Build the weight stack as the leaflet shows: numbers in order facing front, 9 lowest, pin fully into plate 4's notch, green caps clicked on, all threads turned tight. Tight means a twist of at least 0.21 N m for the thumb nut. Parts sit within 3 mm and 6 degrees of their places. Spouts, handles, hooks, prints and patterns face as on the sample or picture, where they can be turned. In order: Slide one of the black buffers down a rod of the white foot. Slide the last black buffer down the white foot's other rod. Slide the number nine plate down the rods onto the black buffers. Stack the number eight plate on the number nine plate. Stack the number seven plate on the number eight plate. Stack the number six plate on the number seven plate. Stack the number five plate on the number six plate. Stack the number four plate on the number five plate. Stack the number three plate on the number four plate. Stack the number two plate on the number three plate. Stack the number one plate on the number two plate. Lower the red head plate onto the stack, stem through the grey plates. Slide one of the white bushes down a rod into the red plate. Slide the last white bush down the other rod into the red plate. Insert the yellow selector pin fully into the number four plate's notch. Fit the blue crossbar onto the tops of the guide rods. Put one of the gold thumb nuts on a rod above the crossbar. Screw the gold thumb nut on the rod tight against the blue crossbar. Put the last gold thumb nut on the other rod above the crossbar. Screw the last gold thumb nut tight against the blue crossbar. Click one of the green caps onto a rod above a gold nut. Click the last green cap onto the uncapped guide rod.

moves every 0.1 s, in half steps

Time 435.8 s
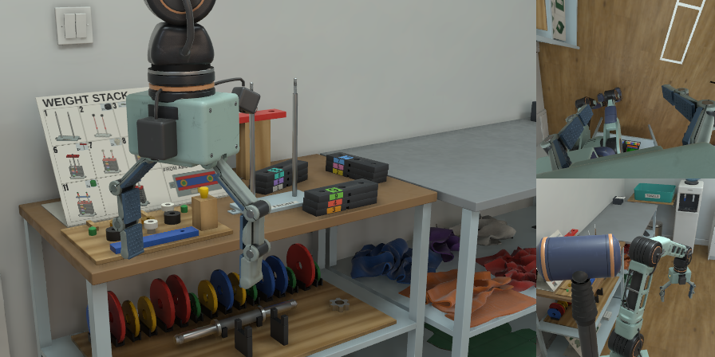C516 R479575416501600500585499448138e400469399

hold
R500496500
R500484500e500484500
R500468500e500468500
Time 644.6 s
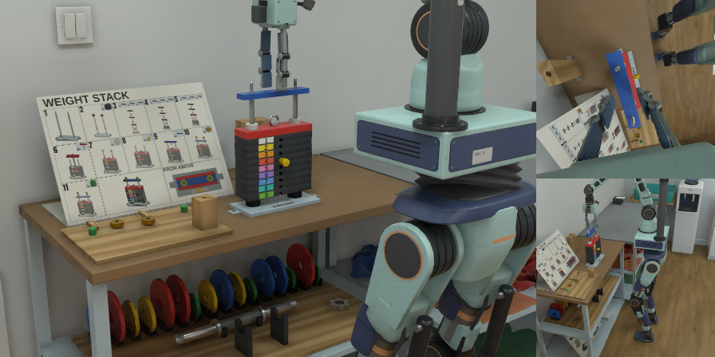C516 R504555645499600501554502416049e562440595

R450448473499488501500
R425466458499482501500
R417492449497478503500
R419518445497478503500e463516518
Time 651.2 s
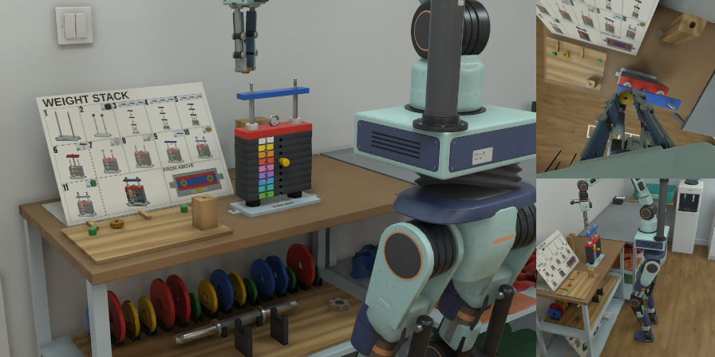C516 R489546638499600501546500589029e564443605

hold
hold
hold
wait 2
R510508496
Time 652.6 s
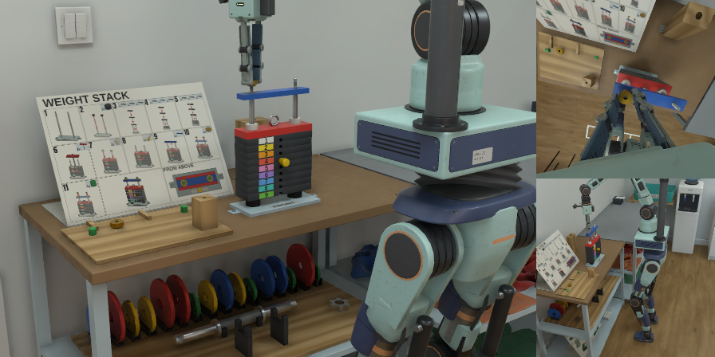C516 R492553637500600501546500589029e565443605

R500506500
R500514500
R500518500
R500514500
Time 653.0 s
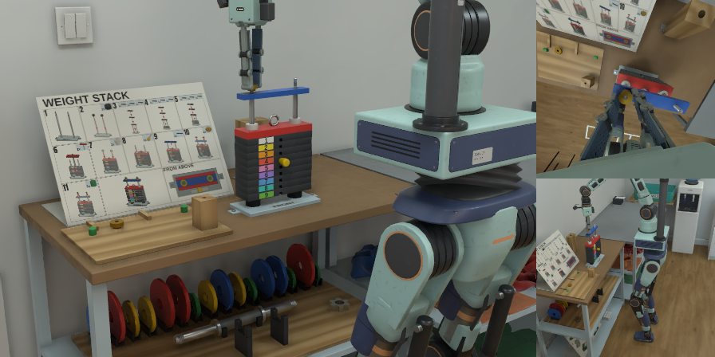C516 R492555637500600501546500589029e564444606

R500506500499500501500
hold
hold
R499504499500516500500
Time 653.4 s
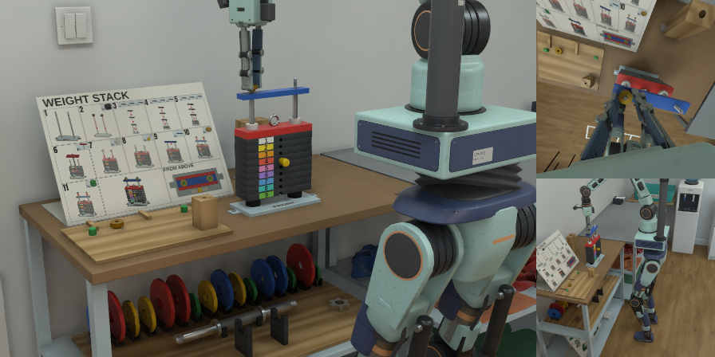C516 R492556637499600500547500588029e564444607

R499504499500536500500
R499504499500564500500
R499504499500590500500
R499504499500604500500
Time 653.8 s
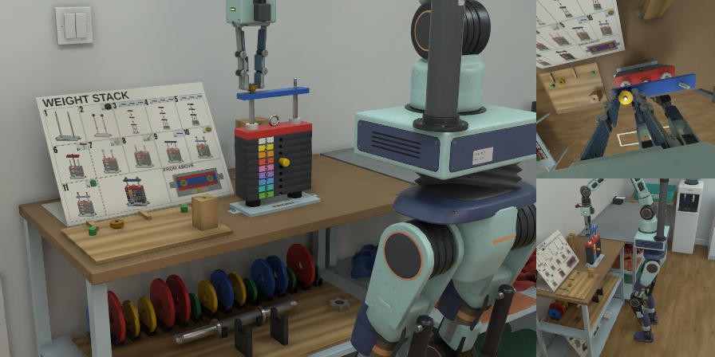C516 R492556637499600501586500552029e563443604

R499504499500606500500e493498490
R499504499499606501500
R500504500499604501500
R499504499500606500500
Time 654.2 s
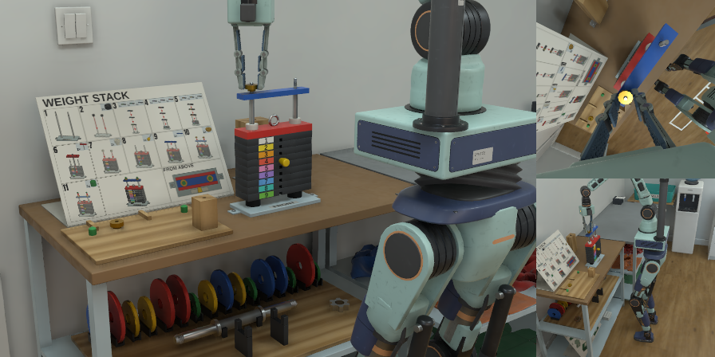C516 R492556637499600501597501476029e561443601

R499504499500608500500
R500504500500608500500
R500504500500606500500
R500504500500608500500
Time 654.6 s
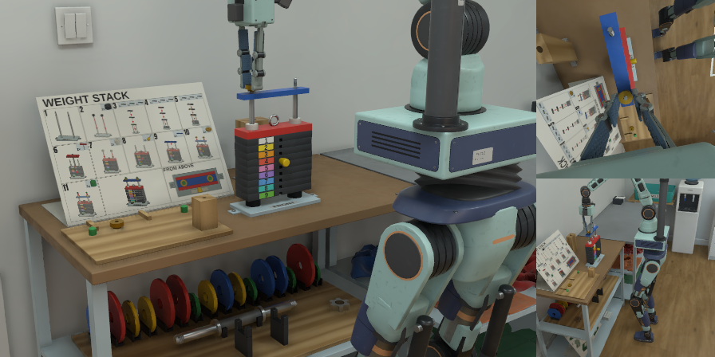C516 R492556637499600501551501414029e559442598

R500504500500608500500
R500504500500606500500
R500504500500598500500
R500504500500562500500
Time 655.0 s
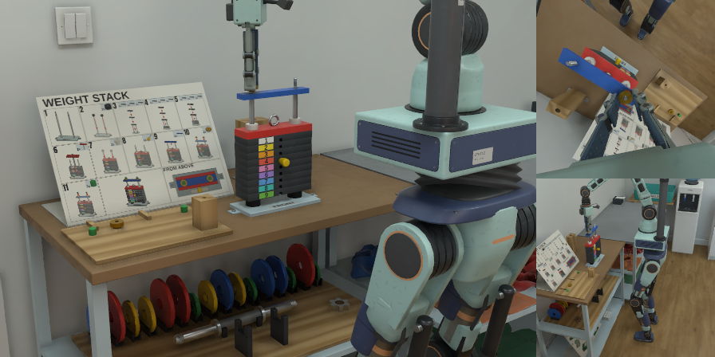C516 R492556637500600501480501402029e557442595

hold
hold
R500504500500502500500
hold
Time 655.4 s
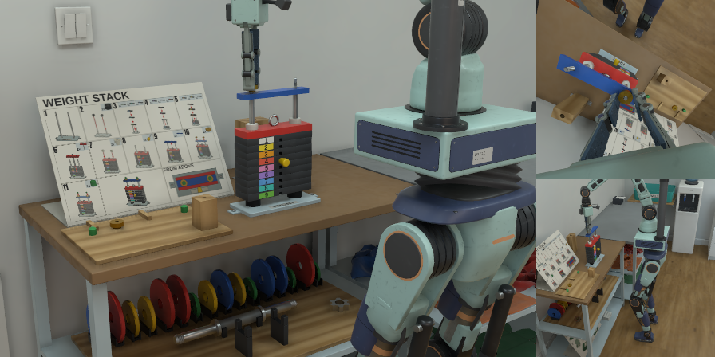C516 R492556637500600501476501403029e557442595

hold
R500502500500484500510
R500500500500464500509
R500500500500436500500
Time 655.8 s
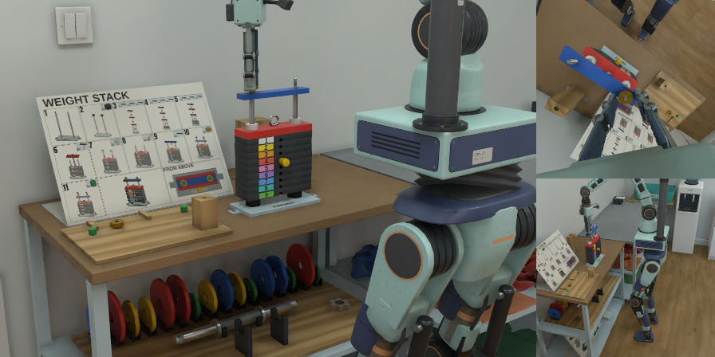C516 R492556637500600501495501400038e557442595

R500500500500410500500e512500516
R500500500500398500500
R500500500499396501500
R501500499500394500500
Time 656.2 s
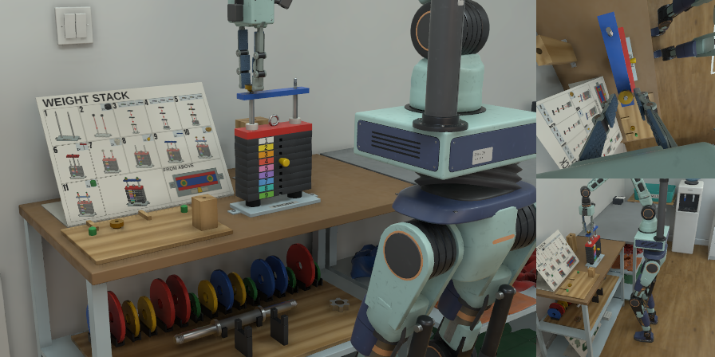C516 R492556637499600501565501424038e559442598

R501500499500394500500
R500500500500394500500
R499500501500396500500
R500500500500396500500
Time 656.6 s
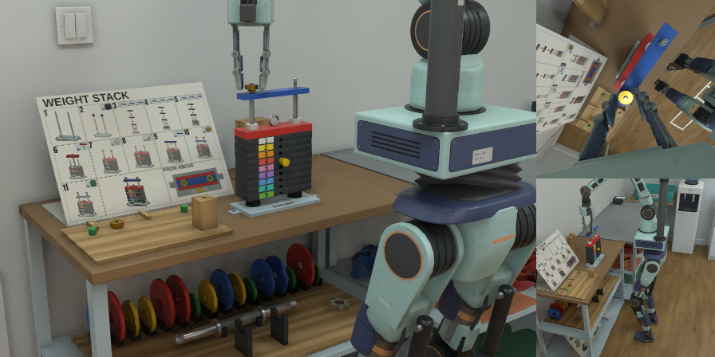C516 R492556637499600501600501494038e561443601

R500500500500396500500
R501500501500396500500
R500500500500394500500e512506522
R500500500500396500500
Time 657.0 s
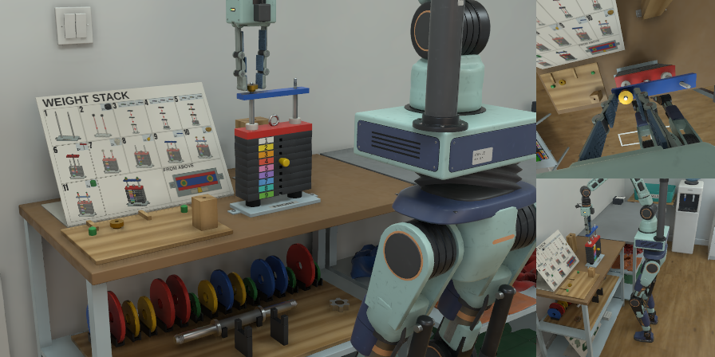C516 R492556637499600500574501567038e563443604

R501500501500394500500
R501500499500394500500
R500500500500394500500
R500500500500396500500e512508527
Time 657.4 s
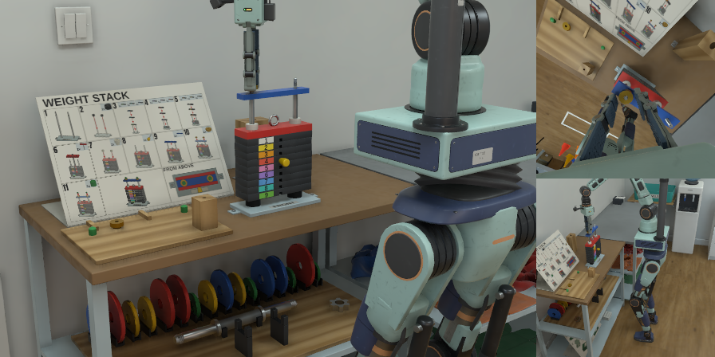C516 R492556637499600500504500600038e565444608

R500502500500396500500
R501502501500396500500
R500500500500396500500
R500500500500396500500
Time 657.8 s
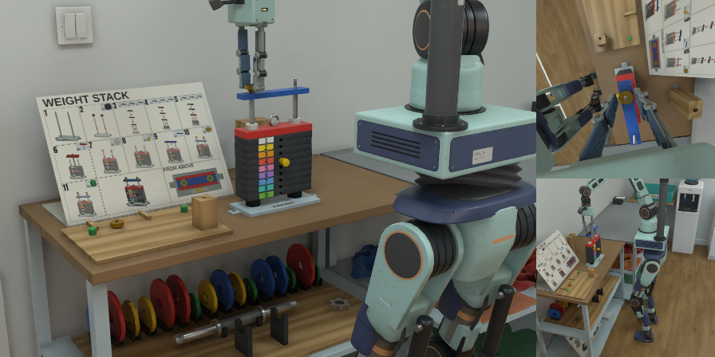C516 R492556637500600500431500573038e568447614

R500500500500396500500e517518536
R500500500500396500500
R499500501500396500500
R499500501500396500500
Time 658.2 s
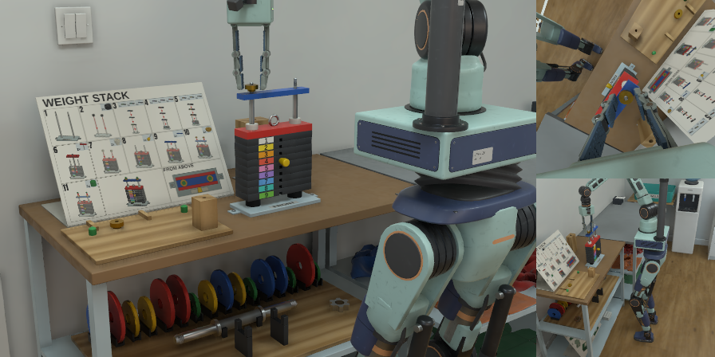C516 R492556637500600500400500503038e571451622

R499500501500396500500
R500500500500394500500
R500500500499394501500e520532545
R500502500499398501500
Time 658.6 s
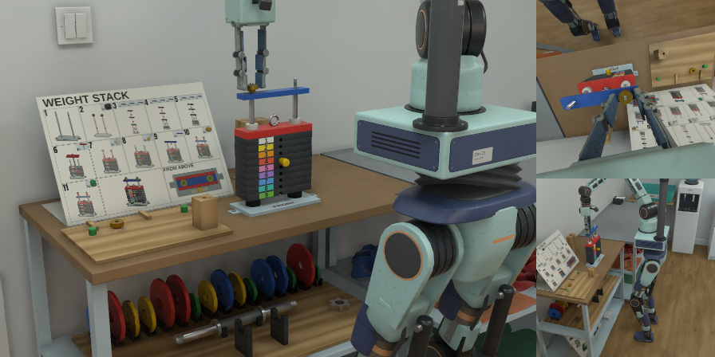C516 R492556637500600500428500431038e575457631

R500502500500404500500
R499500499500438500500
hold
hold
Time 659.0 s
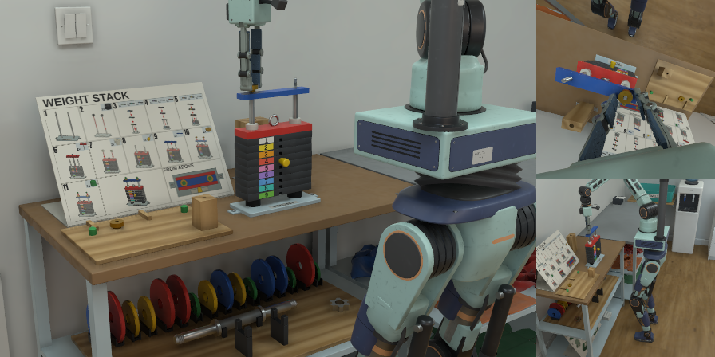C516 R492556637500600500458500409038e577461636

hold
R500500500500516500462
R500500500500536500500
R501500499500564500500
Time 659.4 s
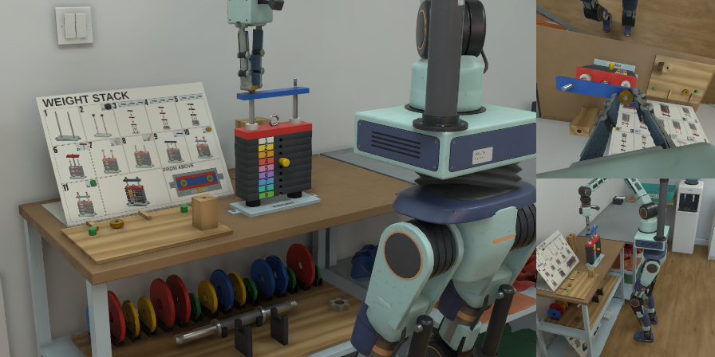C516 R492556637500600500441500419028e576460635

R501500499500592500500e490472466
R501500499501604499500
R501500499501604499500
R501500499500604500500
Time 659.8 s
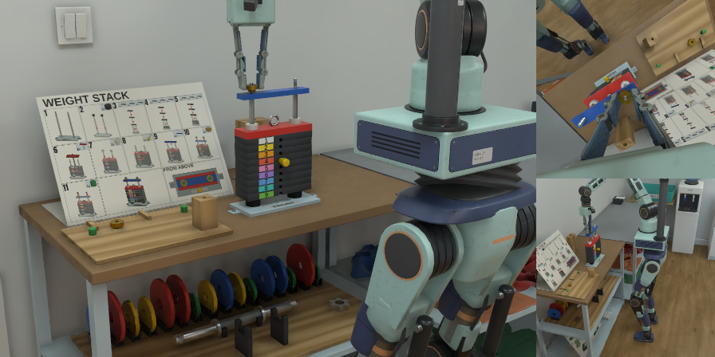C516 R492556637500600500401500483027e573453626

R501500499500604500500
R501500499499604499500
R501500499499604499500e484484471
R501500499500604500500
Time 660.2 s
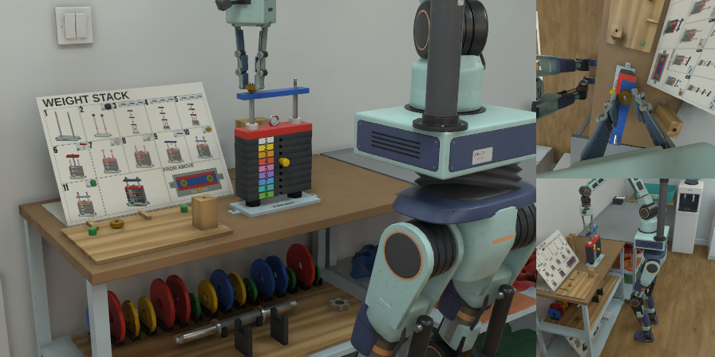C516 R492556637499600500418499558027e570448618

R501500499499604499500
R501500499499606499500
R501500499499604499500
R501500499499604499500
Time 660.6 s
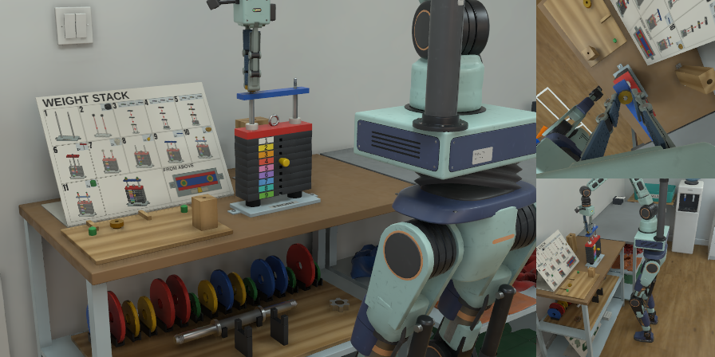C516 R492556637499600500484500599027e567445611

R501500499499604499500
R501500499499606499500
R500500500499604499500e491498487
R500500500499606499500
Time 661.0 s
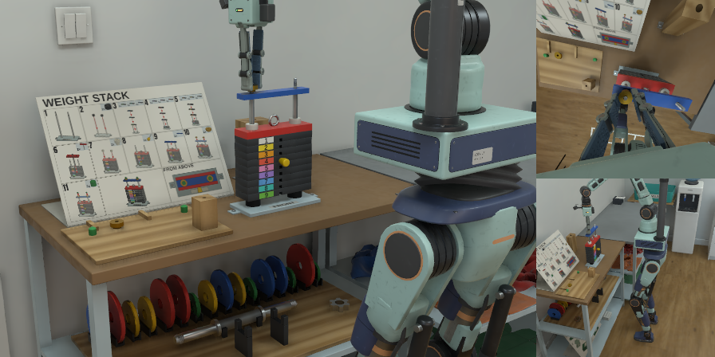C516 R492556637499600500559500581027e564444606

R500500500500604500500
R500500500500606500500
R500500500500604500500
R500500500500604500500
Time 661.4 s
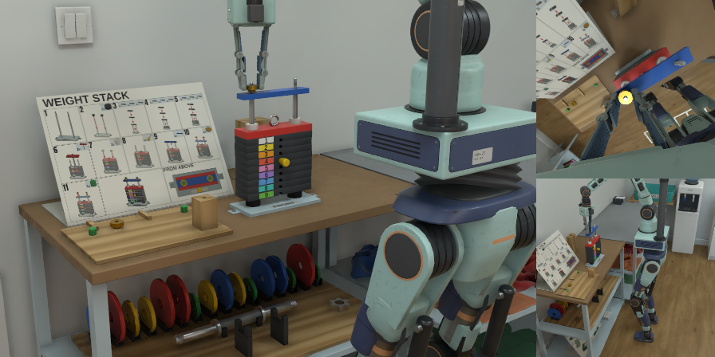C516 R492556637499600501599501515027e562443602

R500500500500606500500
R500500500500606500500
R500500500500606500500
R500500500500602500500
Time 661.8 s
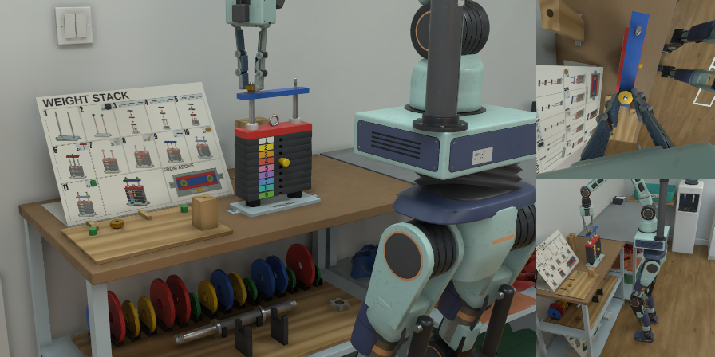C516 R492556637499600501579501439027e559442599

R500500500500604500500
R500500500500604500500e496500496
R500500500500606500500
R500500500500606500500
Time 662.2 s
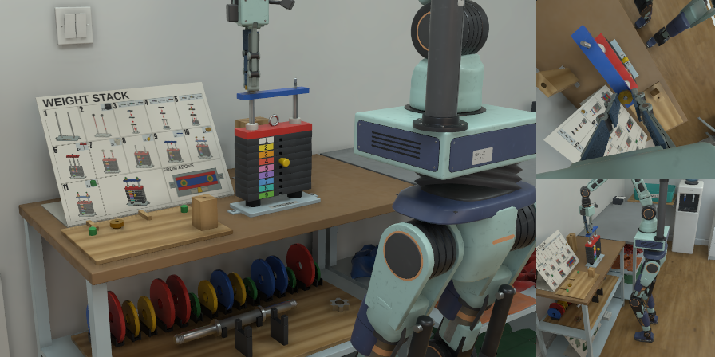C516 R492556637500600501513501401027e558442597

R500500500500598500500
R500500500500560500500
R500500500500522500500
hold
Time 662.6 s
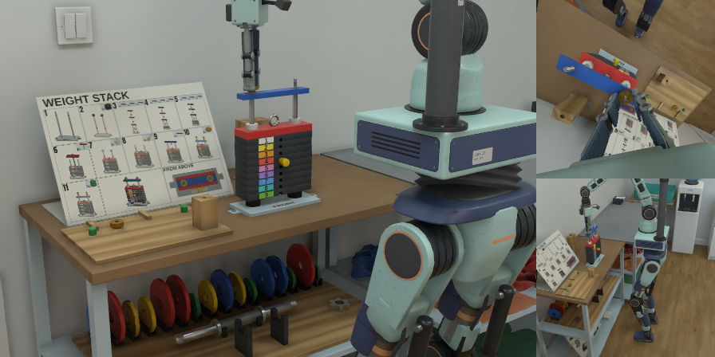C516 R492556637500600501476501403027e557442596

hold
R500500500500484500511
R500500500500464500500
R500500500500434500500
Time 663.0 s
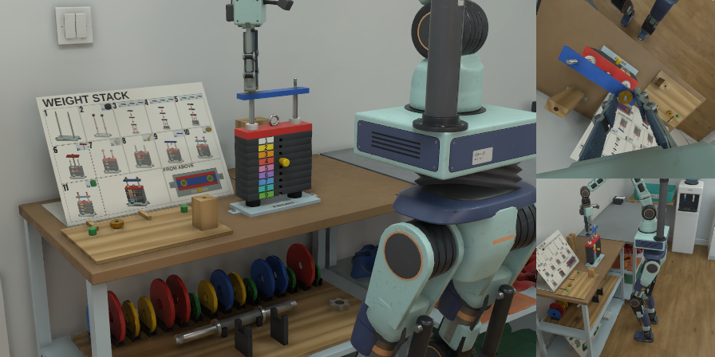C516 R492556637500600501495501400038e557442596

R500500500500410500500
R500500500500398500500
R501500499500396500500
R501500499500396500500
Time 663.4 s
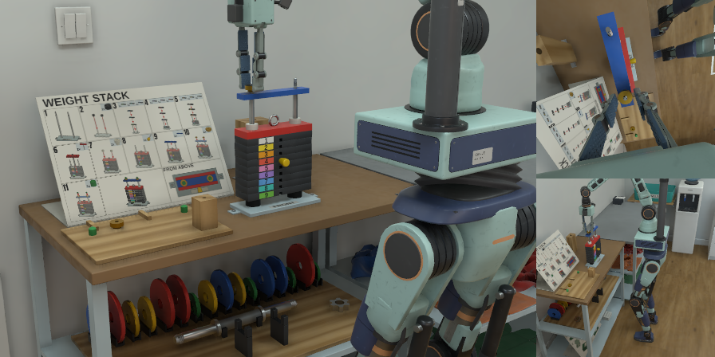C516 R492556637500600501566501425038e559442598

R500500500500394500500
R500500500500396500500
R500500500500396500500e512504522
R501500501500396500500
